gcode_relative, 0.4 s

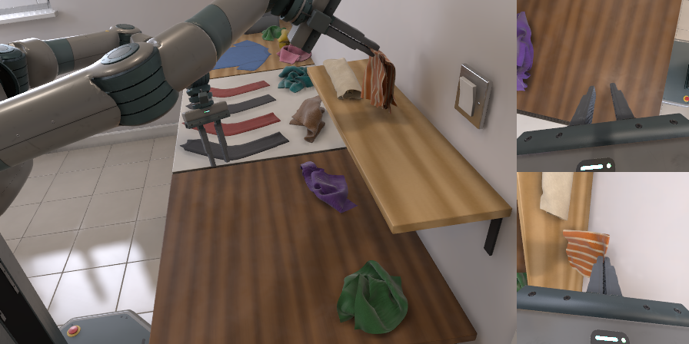R 930 38 1221, 82 0 -57, 57 0 82, 2. L 556 263 861, 12 -35 -93, -94 -34 0, 33. Base. Camera 643 -810 1528, 2 83 -56, 99 -10 -11

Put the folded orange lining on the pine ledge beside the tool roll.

T1 G91 G1 X18.4 Y-0.5 Z-6.0 A0.2 B-1.1 C0.0 S0.6
